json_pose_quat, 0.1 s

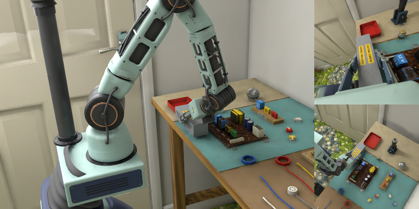R 370 194 44, 0 80 -60, 100 0 -1, 55. Base. Camera -121 -958 652, 27 87 -40, 94 -33 -6
{"arm": {"position": [0.370, 0.194, 0.044], "rotation": [0.320, -0.633, -0.631, -0.315], "gripper": 0.055}, "base": [0.000, 0.000, 0.000]}

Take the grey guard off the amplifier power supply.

{"arm": {"position": [0.370, 0.194, 0.038], "rotation": [0.321, -0.633, -0.630, -0.316], "gripper": 0.045}}
